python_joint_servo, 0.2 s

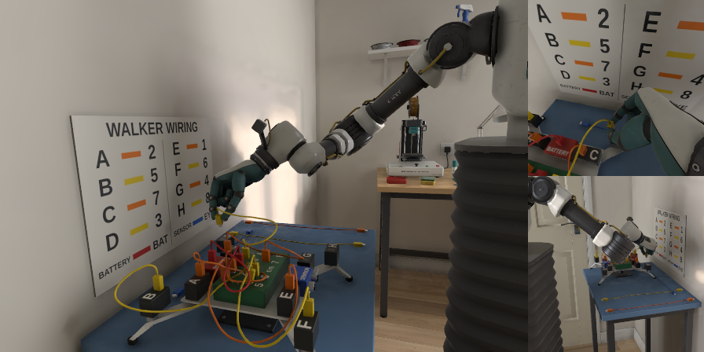R joints -11 52 103 7 -57 110, 459 -528 137, 54 14 -83, 28 -96 3, 2, tips 15 35 124, 16 59 126, 7 45 64, -10 43 57, -21 41 52. Torso joints 399. Base. Camera 883 -24 324, -74 -65 -16, -66 75 -4
arm.servo_j([-0.193, 0.905, 1.801, 0.130, -0.991, 1.918])
arm.gripper.move(0.002)
arm.move_thumb(0.015, 0.035, 0.124)
arm.move_index(0.016, 0.059, 0.126)
arm.move_middle(0.007, 0.045, 0.064)
arm.move_ring(-0.010, 0.043, 0.057)
arm.move_little(-0.021, 0.041, 0.052)
torso.move(0.399)
base.move(0.000, 0.000, 0.000)

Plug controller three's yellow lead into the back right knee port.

arm.servo_j([-0.208, 0.878, 1.771, 0.101, -0.951, 1.922])
arm.gripper.move(0.000)
arm.move_thumb(0.016, 0.042, 0.122)
arm.move_index(0.017, 0.050, 0.123)
arm.move_ring(-0.011, 0.043, 0.056)
arm.move_little(-0.021, 0.042, 0.051)
